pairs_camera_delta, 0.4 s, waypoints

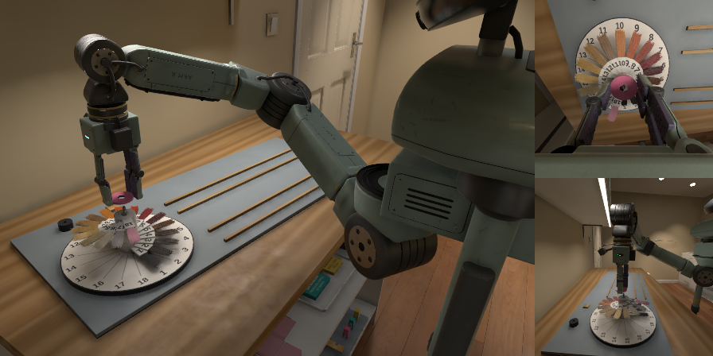R -278 25 754, -4 89 46, 70 -30 64, 40. Base. Camera 518, 3 -89 -45

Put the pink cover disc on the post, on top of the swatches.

position x=+5 y=+5 z=-8 rotation rx=-0.4 ry=-2.8 rz=-2.0 grip=-3 | base forward=+0 left=+0 turn_left=+0.0
